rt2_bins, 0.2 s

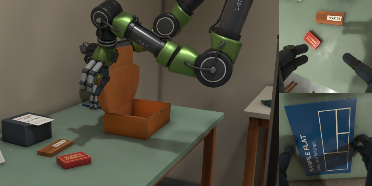R 621 -391 14, 0 1 -100, 31 95 1, 125, tips 0 -72 146, 12 70 147, -12 70 147. L 535 151 191, 27 26 -93, -21 -92 -32, 63, tips 0 41 140, 12 -39 140, -12 -40 141. Base. Camera 266 1306 455, 10 -97 -22, -99 -11 3

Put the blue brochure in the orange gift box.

0 128 128 128 128 128 128 5 128 128 128 128 128 127 128 128 128 128 128 128 128 128 128 127 128 128 128 128 128 128 128 128 128 128 128 128
